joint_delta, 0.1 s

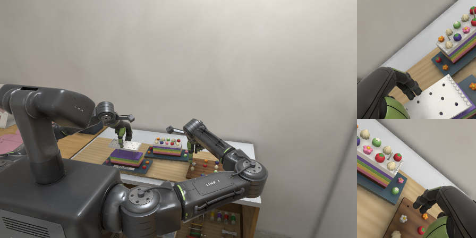R joints 89 56 -84 104 62 -71 52, 551 -252 953, 0 0 -100, 100 0 0, 69, tips 15 4 125, 24 89 125, 6 89 126, -10 40 66, -21 39 60. L joints 81 27 -64 105 53 -101 65, 514 74 998, -3 0 -100, -100 1 3, 44, tips 15 -16 125, 23 -76 125, 6 -76 125, -10 -43 56, -22 -42 51. Torso joints 363. Base. Camera -303 -392 1536, 88 22 -42, 24 -97 1

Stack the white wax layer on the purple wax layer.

R500500500500500500500499t500500500i500500500m500501500r500500499l500501500 L504488512457534493485485t504472493i499512498m500513497r499499499l500500500 B500500500
